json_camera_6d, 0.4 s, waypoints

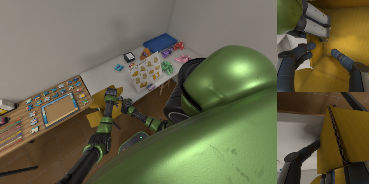R -148 120 975, -42 17 89, -64 64 -42, 5, tips 0 -13 145, 12 13 145, -12 6 143. L -188 98 931, 32 22 92, -79 60 13, 37, tips 0 27 145, 12 -24 147, -12 -31 144. Base. Camera 926, 0 -51 -86
{"right": {"position": [-0.148, 0.120, 0.975], "rotation": [0.643, 0.749, 0.159, -0.641, 0.640, -0.424], "gripper": 0.005, "thumb": [0.000, -0.013, 0.145], "index": [0.012, 0.013, 0.145], "middle": [-0.012, 0.006, 0.143]}, "left": {"position": [-0.188, 0.098, 0.931], "rotation": [0.521, 0.770, -0.369, -0.790, 0.598, 0.134], "gripper": 0.037, "thumb": [0.000, 0.027, 0.145], "index": [0.012, -0.024, 0.147], "middle": [-0.012, -0.031, 0.144]}, "base": [0.000, 0.000, 0.000]}

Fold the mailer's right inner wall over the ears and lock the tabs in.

{"right": {"position": [-0.147, 0.120, 0.976], "rotation": [0.644, 0.747, 0.162, -0.639, 0.643, -0.423], "gripper": 0.000, "thumb": [0.000, -0.010, 0.144], "index": [0.012, 0.013, 0.146], "middle": [-0.012, 0.004, 0.142]}, "left": {"position": [-0.188, 0.102, 0.931], "rotation": [0.523, 0.766, -0.373, -0.797, 0.595, 0.105], "gripper": 0.039, "thumb": [0.000, 0.034, 0.145], "index": [0.012, -0.032, 0.147], "middle": [-0.012, -0.013, 0.146]}, "base": [0.000, 0.000, 0.000]}
